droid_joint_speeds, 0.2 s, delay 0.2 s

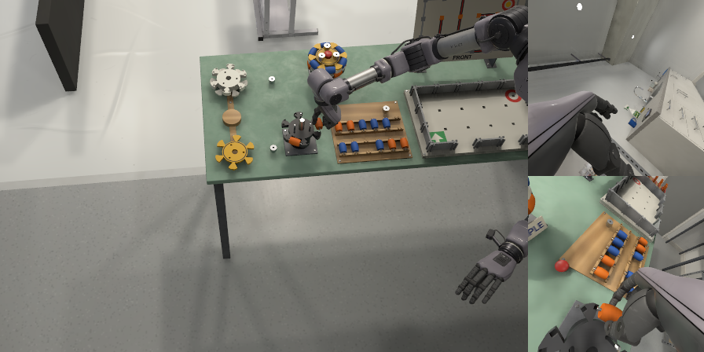R joints 6 39 77 49 -95 -151, 376 -550 912, 36 -19 -91, -71 58 -40, 12, tips 14 28 124, 22 64 125, 5 45 63, -12 43 56, -28 40 51. L joints -18 8 125 158 25 -167, 484 216 1095, 72 25 -65, -69 13 -71, 96, tips 15 12 123, 26 -105 124, 5 -106 125, -16 -106 122, -40 -102 103. Torso joints 632. Base. Camera 1246 307 2556, -30 -41 -86, -82 57 1

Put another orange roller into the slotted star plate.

[0.00, -0.02, -0.05, -0.01, 0.05, 0.03, 1.00, 0.000, 0.000, 0.000, 0.000, 0.000, 0.000, 0.000, 0.000, 0.000, 0.000, 0.000, 0.000, 0.000, 0.000, 0.000, 0.00, 0.00, 0.00, 0.00, 0.00, 0.00, 0.00, 0.000, 0.000, 0.000, 0.000, 0.000, 0.000, 0.000, 0.000, 0.000, 0.000, 0.000, 0.000, 0.000, 0.000, 0.000, 0.000, 0.000, 0.000, 0.00]
